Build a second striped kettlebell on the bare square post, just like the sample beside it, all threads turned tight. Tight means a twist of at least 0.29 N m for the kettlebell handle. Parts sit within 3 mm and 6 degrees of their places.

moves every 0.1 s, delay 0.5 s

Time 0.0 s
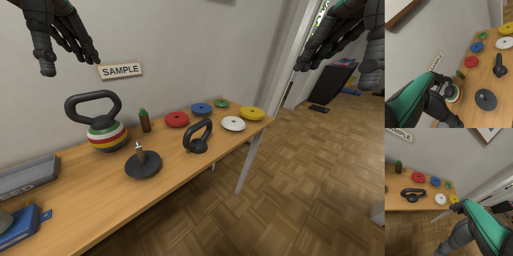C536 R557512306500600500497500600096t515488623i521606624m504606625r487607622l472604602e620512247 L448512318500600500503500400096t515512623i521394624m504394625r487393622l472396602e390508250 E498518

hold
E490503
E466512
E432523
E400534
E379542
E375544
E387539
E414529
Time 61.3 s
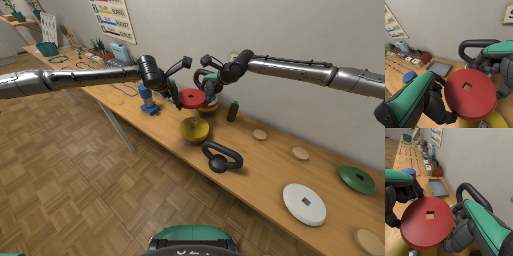C549 R514588365468594492481501598043t508507624i512585625m506545563r490543556l478542551e598532287 L490588360534594506521499402042t509492624i512414625m506455563r490457556l478458551e406531288 E500541

R494512494 L506513495
R494509497 L506509498
R494507497t510510500 L506506498
R494505497 L506505498
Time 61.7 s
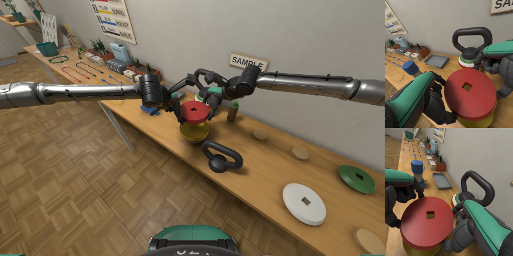C549 R517594352468594491481502598043t508507624i512585625m506545563r490543556l478542551e605533282 L492594347533594505521497402042t509492624i512414625m506455563r490457556l478458551e404533287 E500541

R494500497 L506501498
hold
hold
R493501498 L506501499
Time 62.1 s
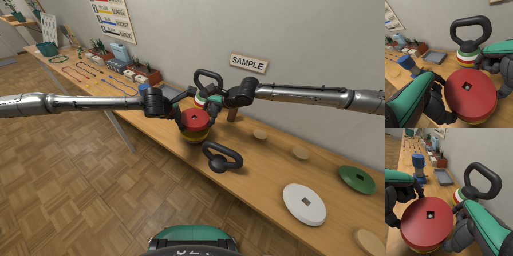C549 R517600351468594490481503598043t508507624i512585625m506545563r490543556l478542551e605536282 L492601346533594504521497402042t509492624i512414625m506455563r490457556l478458551e404536287 E500541

R494508498 L506507498
R494508498 L505508498
R495503498 L504504499
R497502498 L502501498
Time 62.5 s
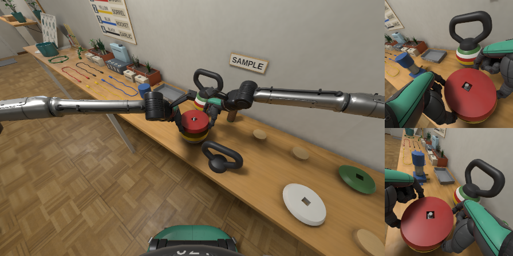C549 R517602351468594491481503598043t508507624i512585625m506545563r490543556l478542551e605536282 L492602346533594504521497402042t509492624i512414625m506455563r490457556l478458551e404537287 E500541

R499503498 L501503498
R500504499 L500504498
R501505499 L498505497
R502506499 L497506497
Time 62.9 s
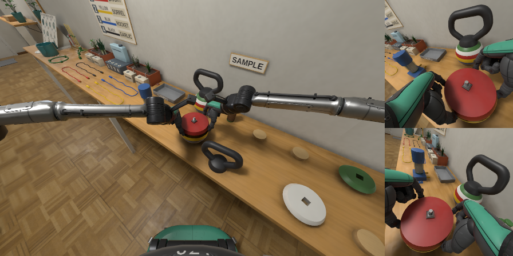C549 R517606351467594491480502598043t508507624i513585625m506545563r490543556l478542551e605538282 L492606346534594505521497402042t509492624i513415625m506455563r490457556l478458551e404539287 E500541

R504507500t504507500i500494500 L496507497t502495500i500508500e498498499
R505504501t499501500i500498500e499496501 L494505498t499500500i500502500
R507497501t499498500i501502500e503494498 L493498497t499503500i501497500
R507484501t498496500i500504500e505492496 L493485497t499505500i500495500
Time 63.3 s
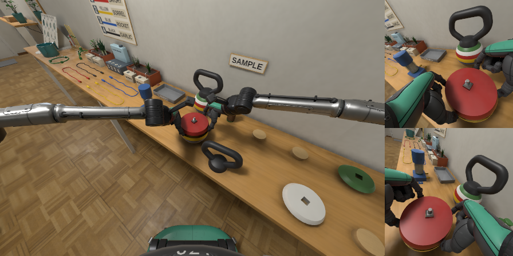C549 R518606352466594492480501598042t511508624i515585625m506545563r490543556l478542551e606539282 L491607346534594506520499402041t512490624i515414625m506455563r490457556l478458551e403540287 E500541

R507472500t500500501i500501500m500499503r500498502l500499502e507489494 L495471497t501501500i500499500m500501503r500502502l500501502
R507460495500501500500t502502500m500499506r500499504l500499503e509483491 L502460495t502499500m500501507r500501504l501503503
R510458487500501500500t503502500m500500506r500497505l501498506 L509458489m500502507r500503504l501502505
R517470476501501500500m500500506r500499506l500499503 L520470479501502500500t502499500m500500506r500501506l500501503
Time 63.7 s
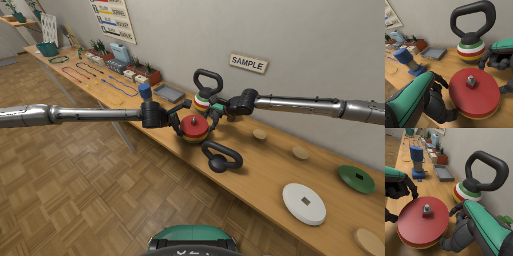C549 R520608352467594491480502598039t512510624i515583625m506545563r490543556l478542551e606538281 L489608345534594504519497402038t512489624i514417625m506455563r490457556l478458551e402539285 E500541

R523487467501502500500t502500500m500500505 L528486471502502501500t501500500m500500504r500501503l500500502
R521495470501502500500m500499504r500501503l500500502 L526495474502502501500m500500503r500500502l500500502
R515497479r500500502 L519497482m500500502r500500502
R507499489500500500500m500500501r500500502 L509499492l501500502
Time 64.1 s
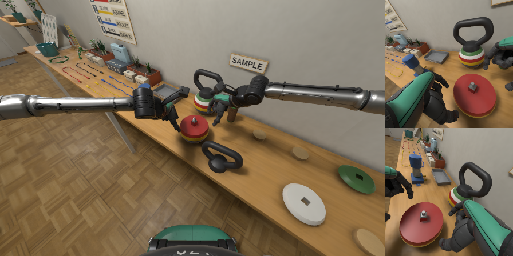C549 R524593350467594492481502598039t513510624i515584625m506544568r490541560l478540554e611532277 L489593342534594504520497402039t514490624i514416625m506457569r490459559l479461554e400533283 E500541

Rl500500502 L501500498r500500502
Rr500500501 L499500500r500500502l500500502
Rl501500501
Ll500500501
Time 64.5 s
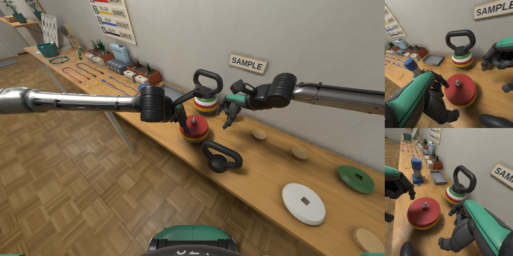C549 R532589338467594494483500599039t515510624i515584625m506543574r490541564l478540557e620533265 L499589332534594506517500401039t515490624i514416625m506457574r490460563l478461557e404532287 E500541

Rl501499501 B497497493
B492492480
B486487465
B482482453
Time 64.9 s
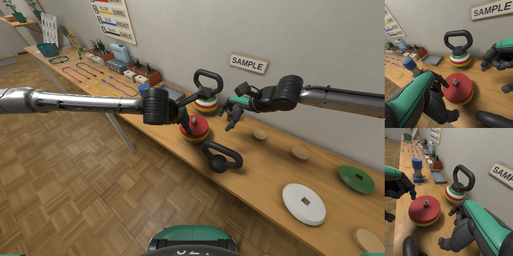C549 R533589337467594494483500599039t515510624i515584625m506543574r490540566l478540559e621533264 L500589331534594506517500401039t515490624i514416625m506457574r490460566l478461559e405532287 E500541

B477477442
B474475434
B472474430
B471473428
